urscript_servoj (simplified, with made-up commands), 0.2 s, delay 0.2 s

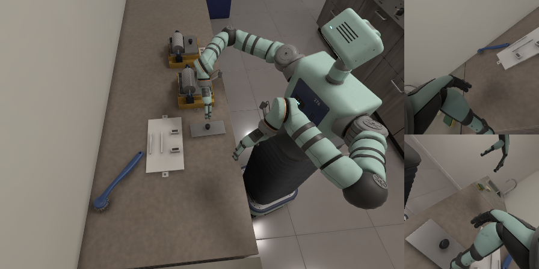R joints 63 75 -51 108 129 -73 -8, 445 -207 151, 1 1 -100, 32 95 1, 77, tips 13 -5 105, 18 85 105, 4 84 105. L joints 104 58 -71 120 115 -114 129, 426 100 258, 0 1 -100, -99 -14 0, 81, tips 13 10 103, 18 -89 104, 3 -89 105. Torso joints 378. Base. Camera 712 388 950, -20 -50 -84, -92 39 -1
right: servoj([1.1007, 1.3094, -0.8919, 1.8803, 2.2515, -1.2665, -0.1477])
right: rq_move(11)
right: set_thumb([0.013, -0.005, 0.105])
right: set_index([0.018, 0.085, 0.105])
right: set_middle([0.004, 0.084, 0.105])
left: servoj([1.8148, 1.0121, -1.2358, 2.0908, 2.0131, -1.9913, 2.2581])
left: rq_move(0)
left: set_thumb([0.013, 0.010, 0.103])
left: set_index([0.018, -0.089, 0.104])
left: set_middle([0.003, -0.089, 0.105])
set_torso([0.378])
set_base([0.000, 0.000, 0.0000])

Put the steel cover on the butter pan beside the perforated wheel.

right: servoj([1.1270, 1.2558, -0.9047, 1.8409, 2.2914, -1.3226, -0.1779])
right: set_thumb([0.013, -0.006, 0.105])
left: servoj([1.8154, 1.0129, -1.2354, 2.0921, 2.0142, -1.9911, 2.2589])
set_base([0.000, 0.000, -0.0001])
